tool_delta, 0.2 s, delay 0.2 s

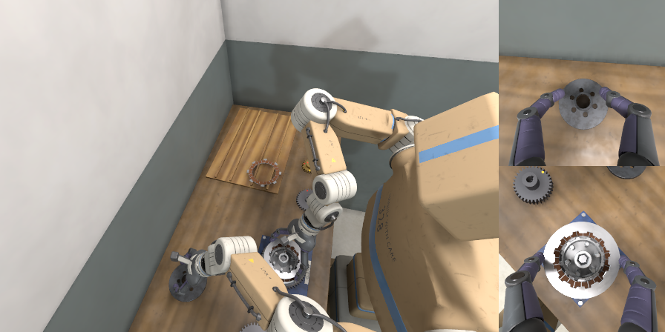R 65 804 280, -38 90 -22, -50 0 87, 115, tips 0 -66 147, 0 66 147. L -245 810 238, -64 77 9, 14 0 99, 54, tips 0 36 146, 0 -35 147. Base. Camera 896, -4 79 61, 100 5 0

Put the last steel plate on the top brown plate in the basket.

R496499510501500500486t500510502i500484503 L500501500500500500499t500499500i500500500 B500500500
